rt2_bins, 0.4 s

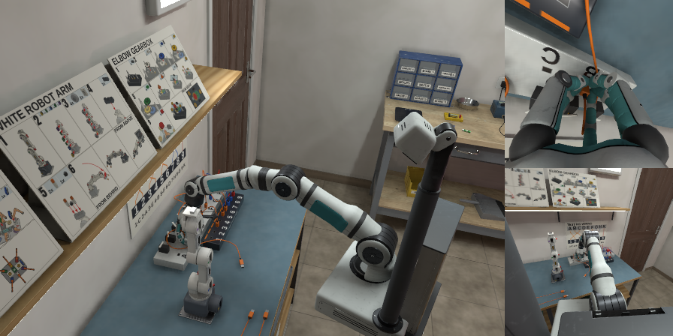R 775 131 66, 5 18 -98, 9 98 19, 11, tips 0 -12 145, 10 -3 144, 7 10 144, -5 15 146, -15 -10 146. Base. Camera -153 1164 1289, 44 -72 -53, -84 -55 5

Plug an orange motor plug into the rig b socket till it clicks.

0 125 127 128 128 128 128 216 128 122 129 135 126 130 131 133 130 123 134 130 122 127 130 128 128 128
